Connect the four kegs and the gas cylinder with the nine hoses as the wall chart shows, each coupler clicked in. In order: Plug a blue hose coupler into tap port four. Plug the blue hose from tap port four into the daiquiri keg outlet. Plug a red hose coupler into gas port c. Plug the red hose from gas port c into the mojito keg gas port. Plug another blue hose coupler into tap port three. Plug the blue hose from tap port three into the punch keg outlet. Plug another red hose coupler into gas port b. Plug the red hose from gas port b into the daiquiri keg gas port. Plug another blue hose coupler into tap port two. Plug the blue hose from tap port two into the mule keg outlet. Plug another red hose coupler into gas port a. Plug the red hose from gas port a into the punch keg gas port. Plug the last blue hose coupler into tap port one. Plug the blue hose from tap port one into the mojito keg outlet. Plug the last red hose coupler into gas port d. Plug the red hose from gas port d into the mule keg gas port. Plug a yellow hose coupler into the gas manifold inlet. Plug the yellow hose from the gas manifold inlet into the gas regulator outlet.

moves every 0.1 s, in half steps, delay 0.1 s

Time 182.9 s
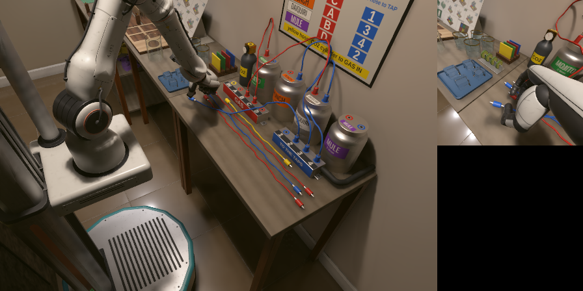C546 R479704530471594519559501581013t524543654i524591657m509561605r486557594l470556585e449558446

hold
R502498496
hold
R497502500500500500500
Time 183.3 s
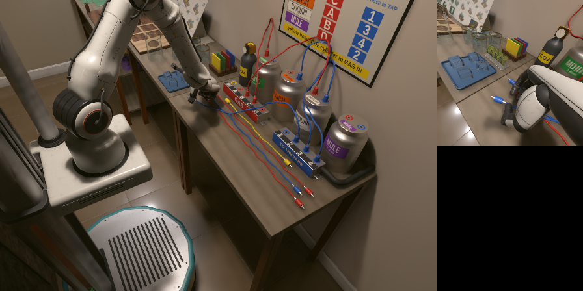C546 R479707530472594519556500583013t524543654i524591657m509561605r486557594l470556585e451560447

R488510507
R478520515502498499500
R475526517
R479524512
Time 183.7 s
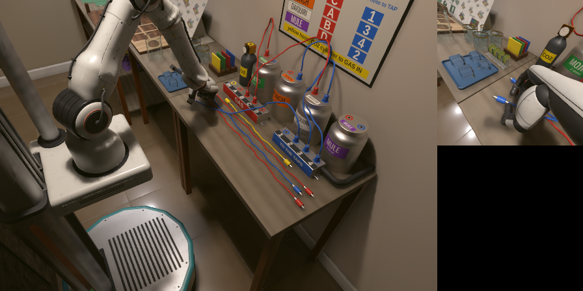C546 R476711532472594519555500584013t524543654i524591657m509561605r486557594l470556585e450563451

R485522504
R493518501
hold
hold
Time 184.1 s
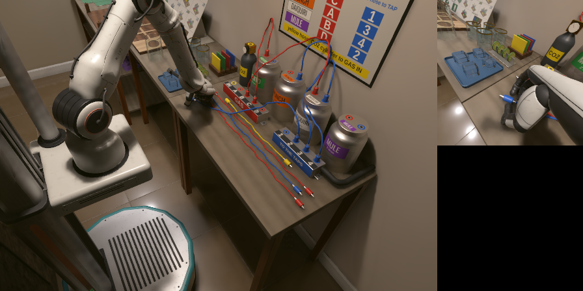C546 R474715534472594519555499584012t524543654i525591656m509561605r486557594l470556585e451565453

R496504498t500502500i500497500
Rt500504500i501495500
R496506498
Ri501495500
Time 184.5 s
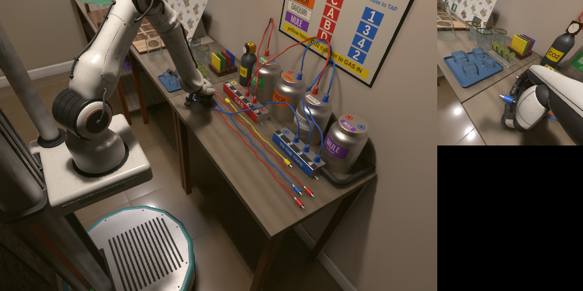C546 R474715534473594519555499584008t525545654i525588656m509561605r486557594l470556585e450565453

Rt500502501i500495501
R496504498
R496500498t499503500i500495500
R497494497t500499500i500498500
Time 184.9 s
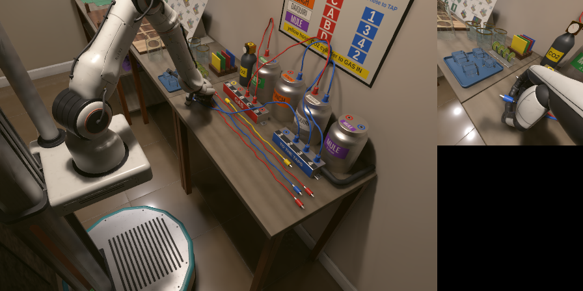C546 R474715534473594519555499583004t525547654i526583657m509561605r486557594l470556585e450565453

R497486497t500505498i501494497m500500499r500500498l500500499
R500474497t501511495i502489493m500500496r500500496l500500496
R500464497t501510496i502490495m500500495r500500496l501501496
R500462497t501508497i501492497m500500495r500500496l501501496
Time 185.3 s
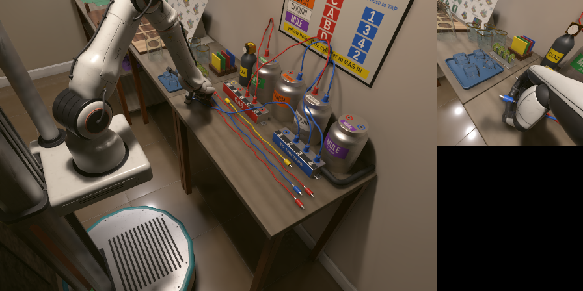C546 R474711534472594519555499584001t524548654i526581656m509561602r486557591l469556582e449562451

R499472498m500500495r500500496l501501496
Ri501493497m500500496r500501496
Rm500500496r500501496l500501497
Rm500500496r500501496l500501497
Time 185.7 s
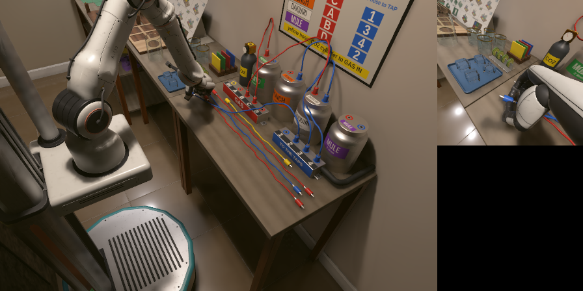C546 R474707534472594519555499584001t524548654i526581657m509561596r486557586l470557578e447560449

R500494497m500500496r500501496l500501497
R502468493503500497500m500501496r500501496l500501497
R507438484506500495500
R521418460507500489500t502508497i502492496m500502498r499502498l500501498
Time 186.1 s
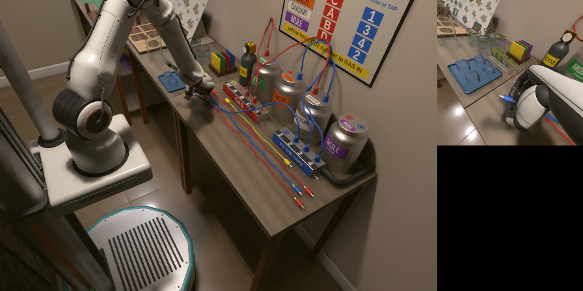C546 R474703534473594521555497584002t524548654i526581657m509562591r486558581l469559574e445556445

R535412436506500485500t502510496i502490495m500502498
R546420417505500483500t502512495i502488494r499502499
R551434407503500482500t502514494i502487493r500502499
R554448401501502482500t502515493i503486492
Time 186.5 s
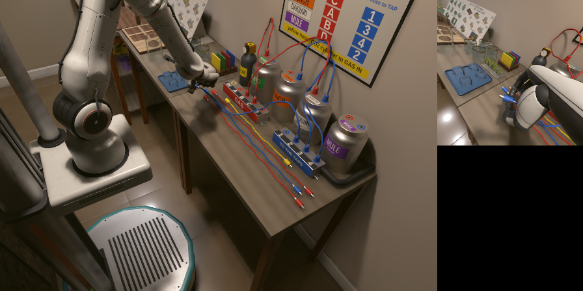C546 R483686520485596525555487583003t525549654i526580656m509564589r485560580l469560572e439545428

R555456396499502480500t502517492i503484491
R557460398498502478500
R557462398497502477500
R558462397494502474500
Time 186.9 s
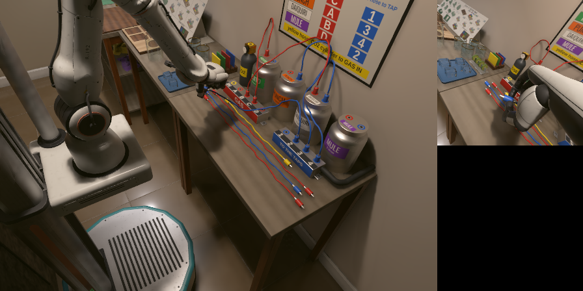C546 R496676498501596526553477582002t524549654i526580656m509564589r486561579l469560572e432539414

R558462397493502475500
R561462397492504473500
R562464401490504472500
R566464403489502470500
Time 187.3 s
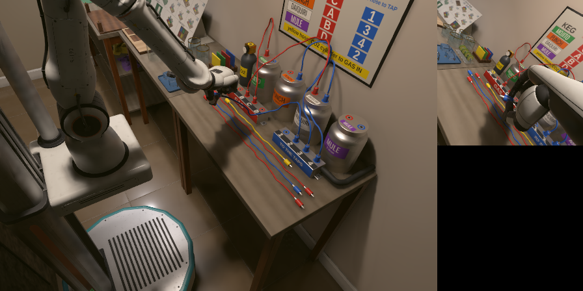C546 R509668476520595523550470581002t524549654i526580656m509564589r486561579l469560572e424537404

R569464406486502470500
R573462408483502470500
R574462413483502470500
R576464413482500471500
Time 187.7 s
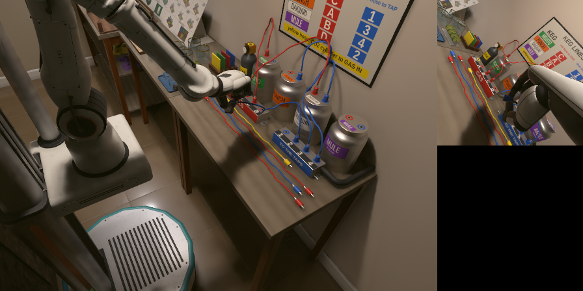C546 R525659456541590514543467584002t524549654i526580656m509564589r486561579l469560572e420536401

R579464416480500472500
R583464418480500472500
R583464421480500472500
R584464420479498473500
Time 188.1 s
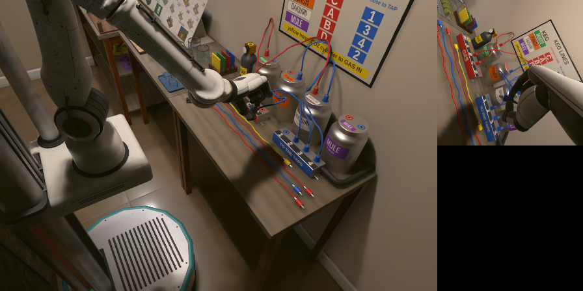C546 R543651437559581504536470588002t524549654i526580656m509564589r486561579l469560572e423536400

R585464421477498475500
R585464424479498473500
R586464428479496473500
R590466433478496476500
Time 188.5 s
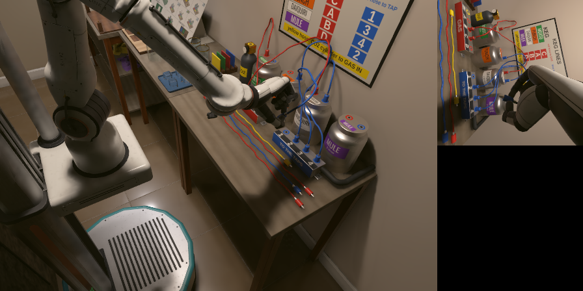C546 R563643420573568494528478593002t524549654i526580656m509564589r486561579l469560572e432538398

R597468442478494476500
R607472460480492475500
R614478483481490477500
R614484508484486477500
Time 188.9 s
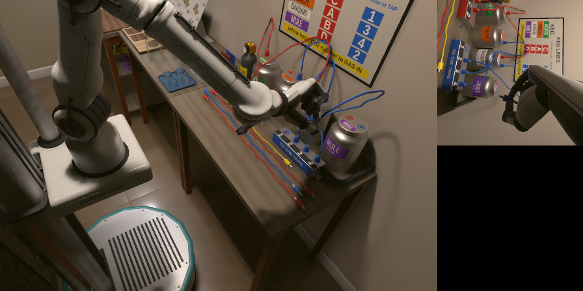C546 R586636409584553489519489598002t524549654i526580656m509564589r486561579l469560572e447543394

R610490532485484478500
R604496553491484482500
R601502568496486485500
R597506579499486486500
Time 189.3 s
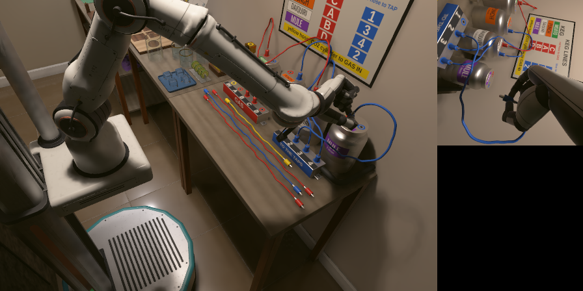C546 R611634416591541495507497600002t524549654i526580656m509564589r486561579l469560572e466554395

R589506582500488484500
R571504569502490486500
R554504554501492489500
R527500530
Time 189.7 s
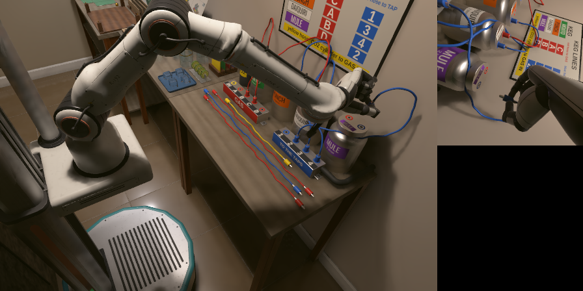C546 R630635431594534502499497600002t524549654i526580656m509564589r486561579l469560572e479566399

R506498513502498496500
Rt503516493
Rt503512495i502488494
Rt502508497i501492496m500500499r500501498l500500499
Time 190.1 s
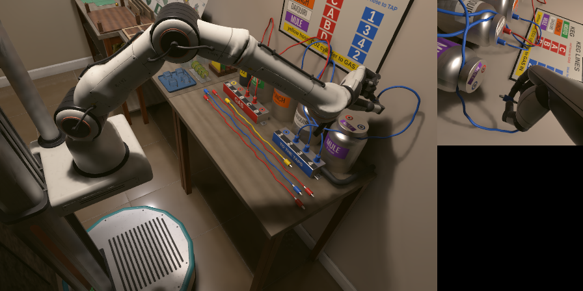C546 R632635434595531503498497600002t525549654i526580656m509564589r486561579l469560572e480567399

Rt502507498i501493497r500500499
R497496503
R495496504m500500501l501500501
hold
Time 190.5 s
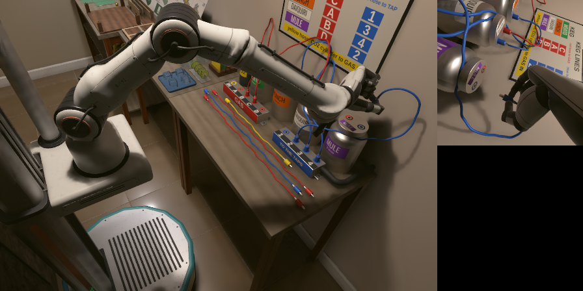C546 R632635434595531503498497600003t526548654i526581657m509564588r486561579l468560571e480567399

hold
hold
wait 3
R497502500
R497528500497498500500
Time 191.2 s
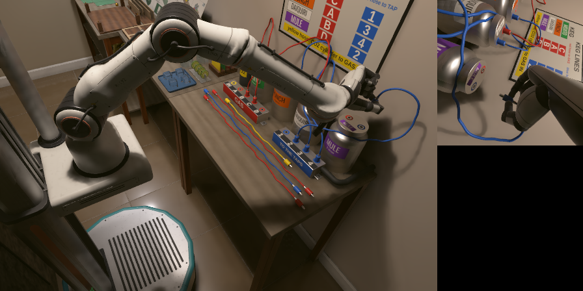C546 R632635435595531503498497600003t526548654i526581657m509564589r486561579l469560572e480567399

R497558497493498501500
R498572494493500501500t500507497
R495568494494500499500t500506498i501494497
R495550497
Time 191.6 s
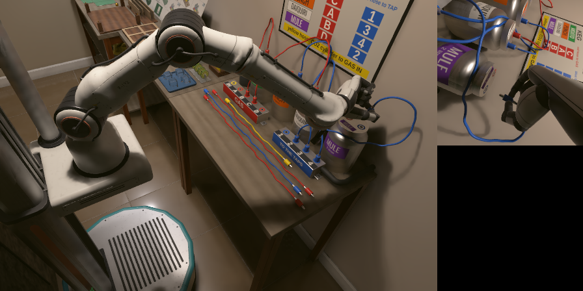C546 R632648434595532503497501600003t526548654i526581657m509564589r486561579l469560572e484572399

R496526498497500500500
R497512500t500507497i501493496
R496508501t500506498i501494497
R497510503
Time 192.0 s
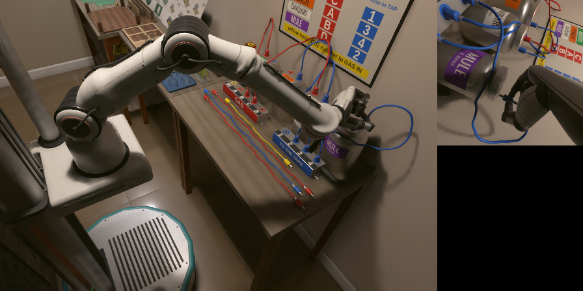C546 R632654433595532502497502600003t525548654i526581657m509564589r486561579l469560572e485574399

R498510501
Rt501507497
Rt502508497i502492496
Rt502510496i502490495
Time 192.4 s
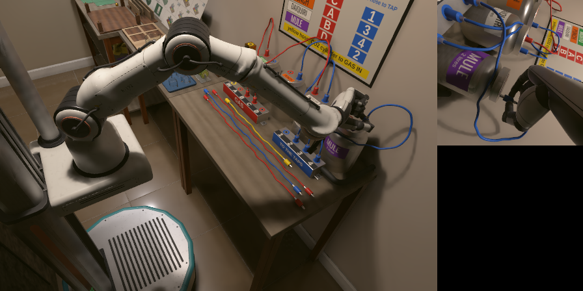C546 R632655434595532502497502600003t524549654i526581657m509564589r486561579l469560572e486575399

Rt502511495i502489494
R496506498t503512495i502488493
R496504498t503513495i503486493
R496496498t503513495
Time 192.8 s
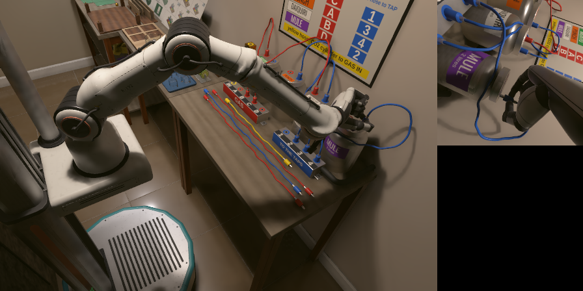C546 R632655434595532502497502600002t524549654i526581656m509564589r486561579l469560572e486575399

R496490498
R493490495
R491492495t502509496i501490495
R493498498t501505498i500494497m500500499
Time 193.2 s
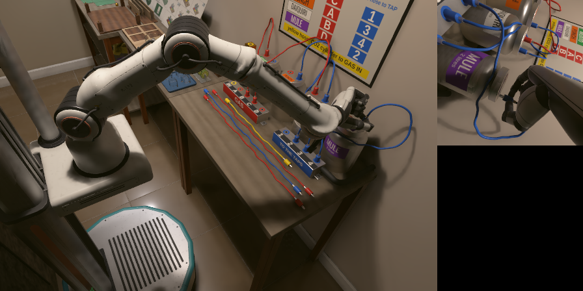C546 R631654433595532502497502600002t525549654i527581657m509564589r486561579l469560572e485573399

R497504500
R498508501
R498508501m500500501
Rt501508497i501493496
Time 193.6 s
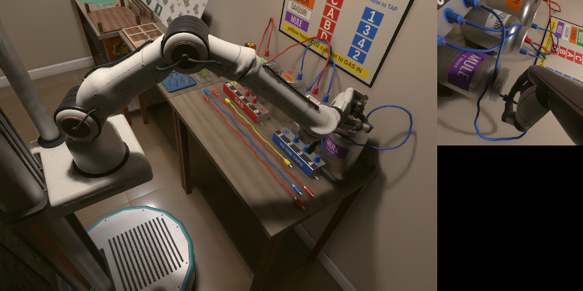C546 R631655433595532502497502600003t525548654i526581657m509564588r486561579l469560572e485574399

R497506500t502509497i502491496
Rt503510496i502490495
Rt503512495i502489494
R497502500t503514495i502487493
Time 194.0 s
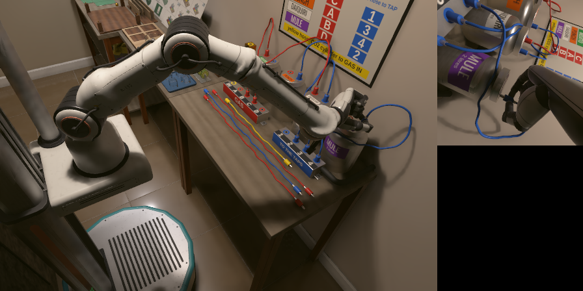C546 R631655433595532502497502600003t524549654i526581656m509564589r486561579l469560572e485574399

R497476500
R497446500t503514495i503486493
R497424500
R496430498t502510496i502490495m500500499
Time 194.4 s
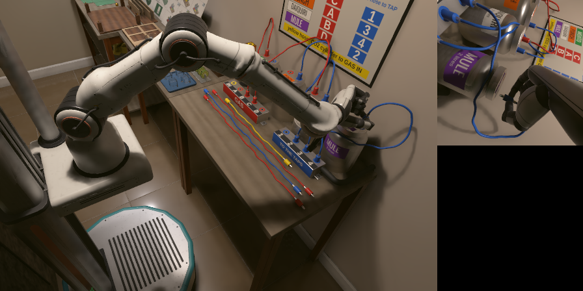C546 R631648433595532502497502600002t525549654i526581656m509564589r486561579l469560572e482570399

R497456500t501505498i500493497
hold
Rt501507498
Rt501506498
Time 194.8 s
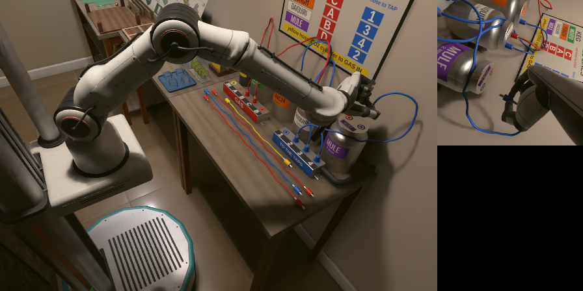C546 R630641433595532502497502600003t525548654i526581657m509564588r486561579l469560572e480568399

Rm500500501
hold
hold
hold
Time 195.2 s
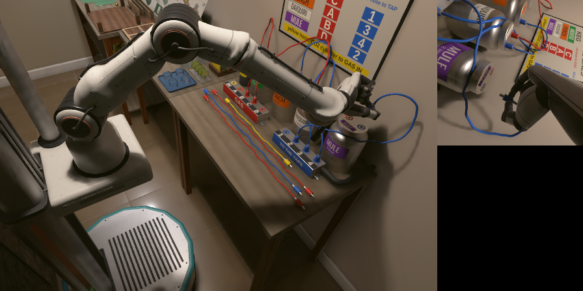C546 R630641433595532502497502600003t526548654i526581657m509564589r486561579l469560572e480568399

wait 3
R501518502500498497500
R503540503501498494500
R504550505502498493500t500507497
R502544506502498493500
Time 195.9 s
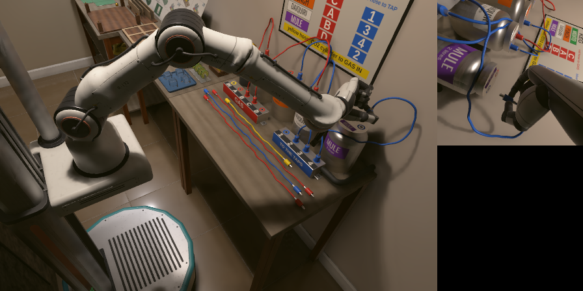C546 R632648434596529504496502600003t526548654i526581657m509564589r486561579l469560572e484572399

R501534502501500494500
R497522500
R497512500
R497510500
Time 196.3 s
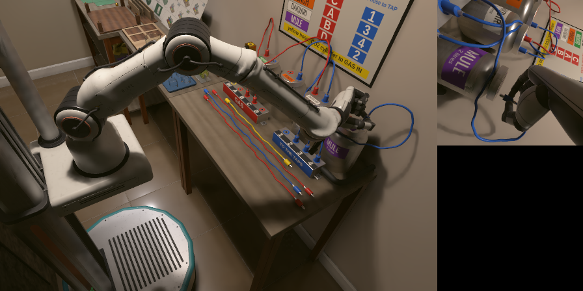C546 R632653434596527504496501600003t525548654i526581657m509564589r486561579l469560572e486575399

R497510500
R497508500
R497504500
hold
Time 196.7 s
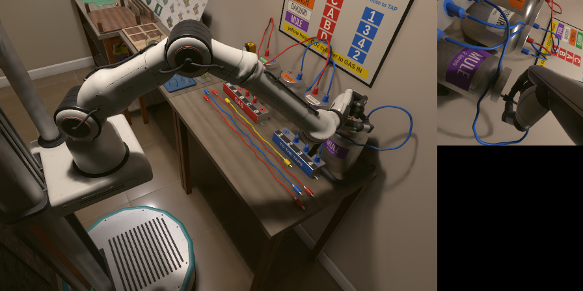C546 R632655434596527504496501600003t525548654i526581657m509564589r486561579l469560572e487576399

Rt501508497i502492496
Rt501509496i502490495r499500500
Rt501512495i502487493
R497504500t502515494i503485492
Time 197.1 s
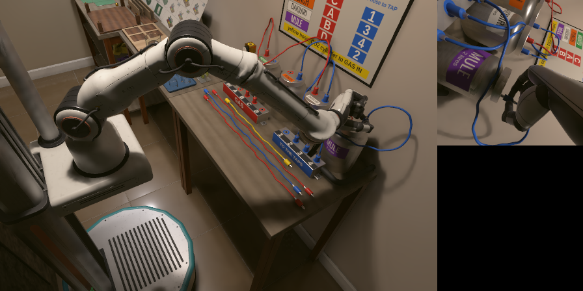C546 R632655434596527504496501600003t525549654i526581657m509564589r485561579l469560572e487576399

R494506499t502517493i503483491
R494508499t502516493
R496512498
R495516497
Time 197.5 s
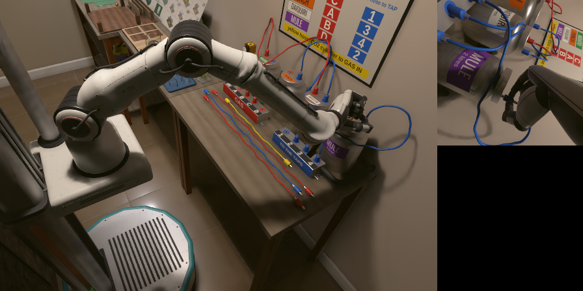C546 R632656434596527504496501600002t525550654i526581657m509564589r485561579l469560572e487577399

R495514497
R495518497
R496522495
R496524495
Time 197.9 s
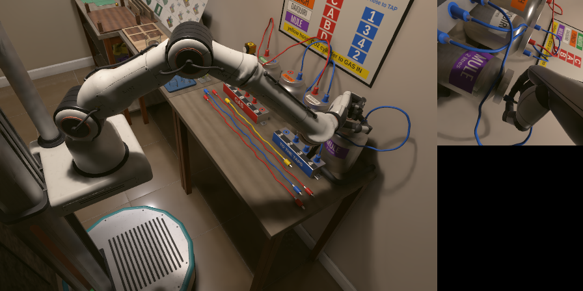C546 R631657434596526504495501600002t524550654i526581657m509564589r485561579l469560572e487577399

R498526494
R498520494
hold
hold
R497508497t502508497i502491496
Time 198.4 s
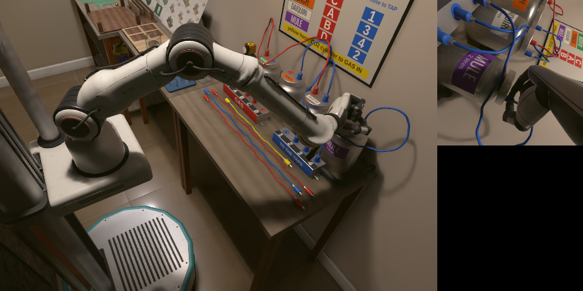C546 R631658434596526504495501600002t523550654i526581657m509564589r485561579l469560572e488578399

R497498500t501500500i500499500l500500501
R494496499t500499500i500501500l500500501
R490496500t500499500i500501500l501500500
R476494499t500498499i500501499l501500500
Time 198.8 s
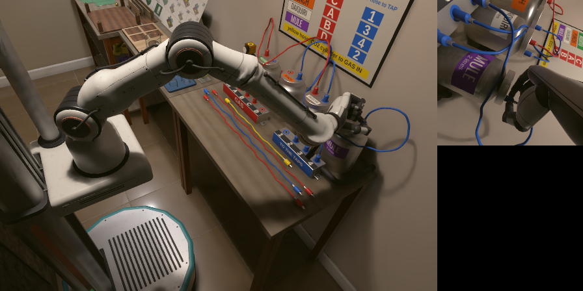C546 R631658434596527504496501600005t524548654i525583658m509564589r485561579l468560573e487577399

R462490494t500497499i500502499
R445486470t500493500i499508499m500498506r501497504l501497503
R431486445t500496501m500497510r501496505l501498504
R422486432m500497511r500497510l501497508
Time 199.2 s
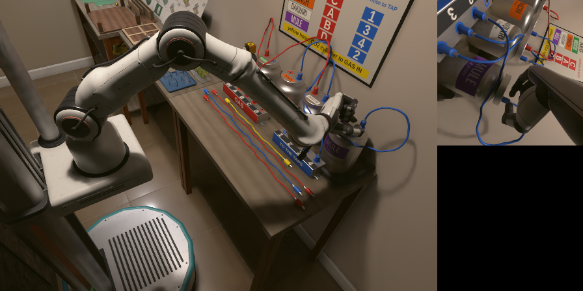C546 R619656428596527504496501600012t524543654i525590656m509562595r486558583l469557575e481568396

R423486433m500500509l501499505
R423486433t501500500m500501506r500499505
R422486432m500500503r500500503l501500502
R422488432m500500502r500500503l500500502
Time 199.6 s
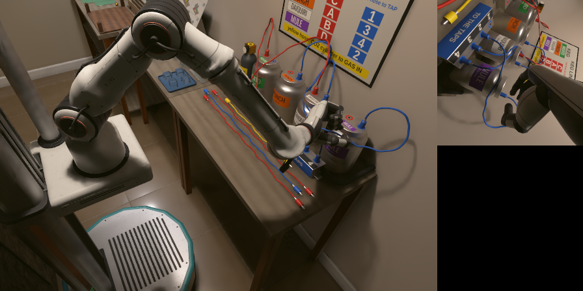C546 R603654414596527504496501600013t524542654i524591656m509562604r486557590l469556580e471559390

R422488432r500500503l500500502
R422486432l500500503
R423486433l501500502
R422488432
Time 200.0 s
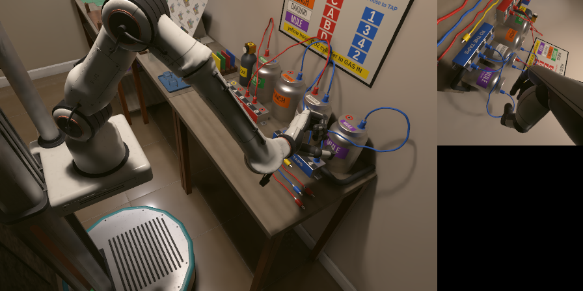C546 R586651399596527504495501600013t525542654i524591656m509561605r486557593l469556584e461552384

R427488438l501499501
R453492461
hold
R500500500
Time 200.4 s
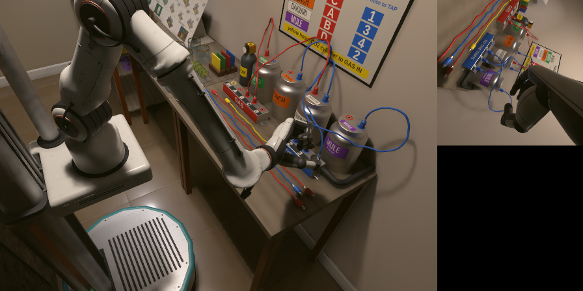C546 R576650391596527504495501600013t525542654i524591656m509561605r486557593l470555585e455549381

hold
hold
hold
R499498498
hold
